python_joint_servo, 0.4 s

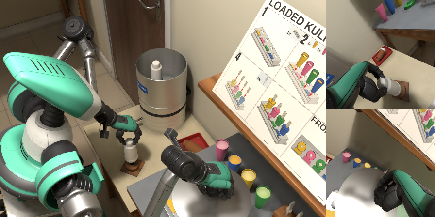R joints 142 90 -67 104 -92 105 -159, 456 -461 1024, 1 0 -100, 99 -16 1, 25, tips 15 26 124, 21 66 125, 4 66 125, -12 61 122, -28 63 109. L joints 147 27 -108 143 69 -73 107, 389 -12 768, 0 0 -100, -97 25 0, 23, tips 15 -27 124, 24 -64 126, 7 -65 125, -9 -41 57, -21 -41 52. Torso joints 60. Base. Camera 113 -866 1887, 31 61 -73, 88 -47 -2
right.servo_j([2.470, 1.568, -1.165, 1.823, -1.606, 1.829, -2.773])
right.gripper.move(0.025)
right.move_thumb(0.015, 0.026, 0.124)
right.move_index(0.021, 0.066, 0.125)
right.move_middle(0.004, 0.066, 0.125)
right.move_ring(-0.012, 0.061, 0.122)
right.move_little(-0.028, 0.063, 0.109)
left.servo_j([2.567, 0.467, -1.877, 2.492, 1.208, -1.276, 1.865])
left.gripper.move(0.023)
left.move_thumb(0.015, -0.027, 0.124)
left.move_index(0.024, -0.064, 0.126)
left.move_middle(0.007, -0.065, 0.125)
left.move_ring(-0.009, -0.041, 0.057)
left.move_little(-0.021, -0.041, 0.052)
torso.move(0.060)
base.move(0.000, 0.000, 0.000)

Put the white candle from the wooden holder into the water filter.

right.servo_j([2.470, 1.567, -1.164, 1.822, -1.606, 1.831, -2.774])
right.gripper.move(0.010)
right.move_thumb(0.016, 0.051, 0.116)
right.move_index(0.020, 0.053, 0.121)
right.move_middle(0.004, 0.055, 0.120)
left.servo_j([2.635, 0.683, -1.662, 2.387, 1.505, -1.332, 1.468])
left.gripper.move(0.008)
left.move_thumb(0.018, -0.060, 0.111)
left.move_index(0.021, -0.046, 0.119)
left.move_middle(0.006, -0.048, 0.118)
left.move_ring(-0.010, -0.043, 0.056)
left.move_little(-0.022, -0.041, 0.051)
